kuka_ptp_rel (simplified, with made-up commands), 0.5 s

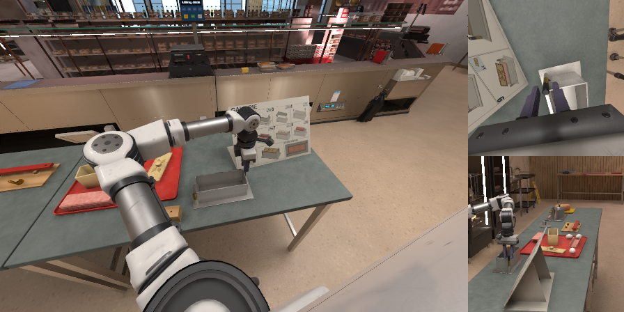R joints -25 103 90 110 78 85 16, 645 -240 958, 0 -1 -100, -98 18 0, 26. Torso joints 643. Base. Camera 247 -31 1439, 67 -27 -69, -37 -93 0

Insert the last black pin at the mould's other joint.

PTP_REL {A1 -5.57, A2 2.09, A3 -4.04, A4 2.85, A5 -3.22, A6 2.21, A7 2.04}
GRIP(35.6)
